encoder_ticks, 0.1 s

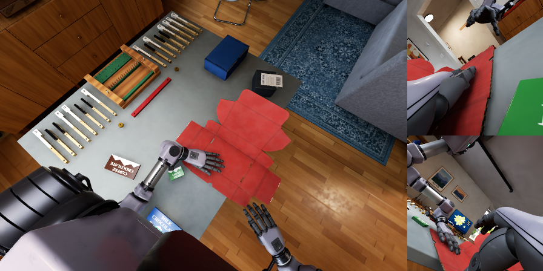R joints -45 50 114 152 -50 -126, 207 -194 831, 34 71 -62, 26 56 79, 96, tips 22 -8 124, 26 108 123, 5 107 125, -17 113 119, -40 104 102. L joints -22 -2 113 55 -76 -79, 293 82 712, 12 -35 -93, -30 88 -37, 29, tips 55 -104 75, 30 -143 97, 5 -153 102, -20 -144 98, -44 -122 85. Torso joints 598. Base. Camera 204 29 1523, 26 17 -95, 55 -84 0
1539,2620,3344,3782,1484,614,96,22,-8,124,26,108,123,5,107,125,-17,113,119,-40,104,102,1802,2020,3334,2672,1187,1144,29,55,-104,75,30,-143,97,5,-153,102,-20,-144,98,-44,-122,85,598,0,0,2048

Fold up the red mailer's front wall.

1537,2624,3345,3786,1485,610,96,15,-12,123,26,106,125,5,107,125,-16,107,121,-40,102,103,1807,1996,3328,2612,1170,1151,14,55,-104,75,29,-138,102,5,-142,114,-19,-138,105,-44,-122,85,598,0,0,2048
